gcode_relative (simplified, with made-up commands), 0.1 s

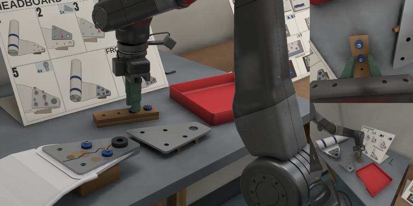R 482 92 41, 0 0 -100, -99 15 0, 30. Base. Camera -519 575 530, 81 -44 -40, -47 -88 1

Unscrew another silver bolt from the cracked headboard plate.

G91 G1 X-5.9 Y4.5 Z16.3 A0.0 B0.0 C-5.5 S30.4
